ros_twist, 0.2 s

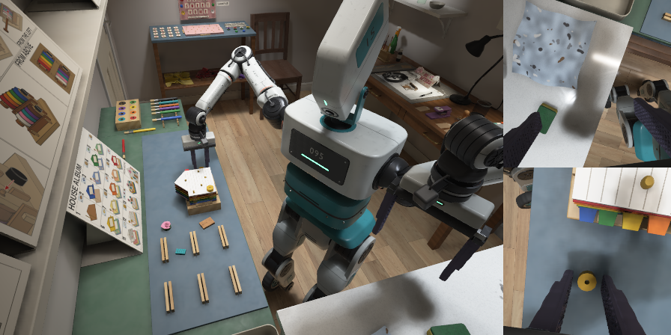R 218 -504 27, 0 -1 -100, 90 -44 0, 40. L 287 334 403, 0 0 -100, 0 -100 0, 128. Base. Camera 767 374 912, -53 -54 -65, -73 68 3

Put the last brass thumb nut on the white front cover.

right_twist: {linear: {x: -0.001, y: 0.000, z: -0.011}, angular: {x: 0.02, y: -0.03, z: 0.00}}
right_gripper: {position: 0.040}
left_twist: {linear: {x: 0.000, y: 0.000, z: 0.000}, angular: {x: 0.00, y: 0.00, z: 0.00}}
left_gripper: {position: 0.128}
cmd_vel: {linear: {x: 0.000, y: 0.000}, angular: {z: 0.00}}
